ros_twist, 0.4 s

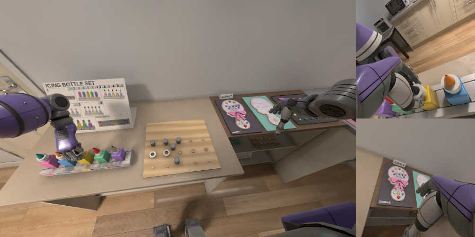R 332 -450 1062, 0 0 -100, 88 -48 0, 96, tips 15 -12 123, 21 106 124, 4 106 125, -13 107 122. L 380 383 940, 0 0 -100, 97 24 0, 27, tips 14 -24 124, 24 -66 126, 6 -65 125, -10 -43 56. Base. Camera 85 -12 1429, 65 -10 -75, -15 -99 0

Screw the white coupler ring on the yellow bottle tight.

right_twist: {linear: {x: 0.000, y: 0.000, z: 0.000}, angular: {x: 0.00, y: 0.00, z: 0.00}}
right_gripper: {position: 0.096}
right_thumb: {thumb_x: 0.000, thumb_y: 0.000, thumb_z: 0.000}
right_index: {index_x: 0.000, index_y: 0.000, index_z: 0.000}
right_middle: {middle_x: 0.000, middle_y: 0.000, middle_z: 0.000}
right_ring: {ring_x: 0.000, ring_y: 0.000, ring_z: 0.000}
left_twist: {linear: {x: -0.001, y: -0.001, z: -0.001}, angular: {x: 0.00, y: 0.00, z: 0.06}}
left_gripper: {position: 0.025}
left_thumb: {thumb_x: -0.001, thumb_y: 0.038, thumb_z: 0.008}
left_index: {index_x: 0.003, index_y: -0.023, index_z: 0.005}
left_middle: {middle_x: 0.000, middle_y: -0.018, middle_z: 0.006}
left_ring: {ring_x: 0.000, ring_y: 0.000, ring_z: 0.000}
cmd_vel: {linear: {x: 0.000, y: 0.000}, angular: {z: 0.000}}
